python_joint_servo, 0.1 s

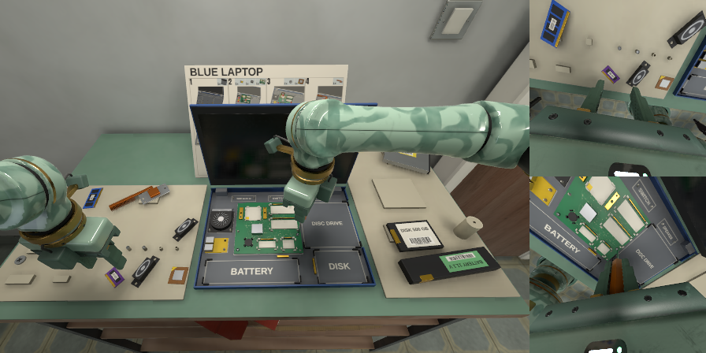R joints 94 28 -93 110 119 -105 56, 423 -84 104, -1 -1 -100, 86 -51 0, 16. L joints 105 74 -112 136 108 -93 88, 333 296 82, 0 0 -100, -5 -100 0, 47. Torso joints 323. Base. Head -1 47. Camera 151 -1 509, 68 -1 -73, -1 -100 0
right.servo_j([1.642, 0.486, -1.632, 1.916, 2.075, -1.838, 0.977])
right.gripper.move(0.016)
left.servo_j([1.828, 1.291, -1.963, 2.380, 1.881, -1.620, 1.534])
left.gripper.move(0.047)
torso.move(0.323)
base.move(0.000, 0.000, 0.000)
head.move(-0.014, 0.825)

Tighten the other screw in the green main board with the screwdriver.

right.servo_j([1.611, 0.485, -1.617, 1.911, 2.056, -1.851, 0.901])
right.gripper.move(0.013)
head.move(-0.016, 0.826)
